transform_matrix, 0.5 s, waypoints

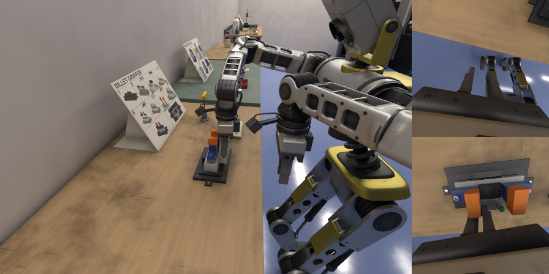R 417 5 78, 1 0 -100, -4 -100 0, 10. L 290 229 152, 0 0 -100, -16 -99 0, 26. Base. Camera 466 697 507, 1 -88 -48, -100 -2 0
right matrix: 0.999 -0.043 0.006 0.417 -0.043 -0.999 -0.004 0.005 0.006 0.004 -1.000 0.078; gripper: 0.010
left matrix: 0.986 -0.165 -0.002 0.290 -0.165 -0.986 0.001 0.229 -0.002 0.000 -1.000 0.152; gripper: 0.026
base: 0.000 0.000 0.000

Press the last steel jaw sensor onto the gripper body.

right matrix: 0.999 -0.043 -0.001 0.417 -0.043 -0.999 0.002 0.005 -0.001 -0.001 -1.000 0.058; gripper: 0.000
left matrix: 0.984 -0.177 0.002 0.290 -0.177 -0.984 -0.003 0.229 0.002 0.003 -1.000 0.152
base: 0.001 0.000 0.000
